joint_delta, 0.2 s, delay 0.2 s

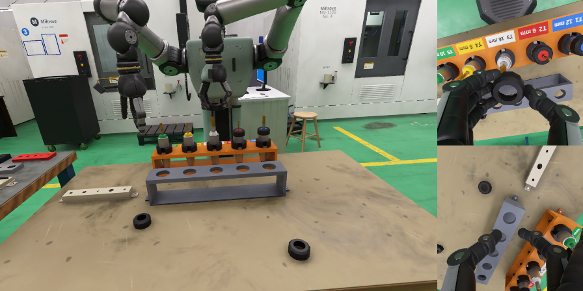R joints 131 28 -134 86 -70 36 -69, 597 -258 268, 0 1 -100, -87 -49 -1, 23, tips 0 -21 145, 23 103 129, 0 20 147, -23 103 129. L joints 128 9 -101 112 -70 32 91, 396 -31 275, 0 -1 -100, 27 96 -1, 42, tips 0 28 144, 23 -22 145, 0 -32 147, -23 -23 145. Torso joints 676. Base. Camera 1265 -28 450, -93 0 -36, 2 100 -5

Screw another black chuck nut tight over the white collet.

Rt500500500i500500500m500500500r500500500 L499473489503529489587485t500478492i500508498m500522495r500510497 B500500500
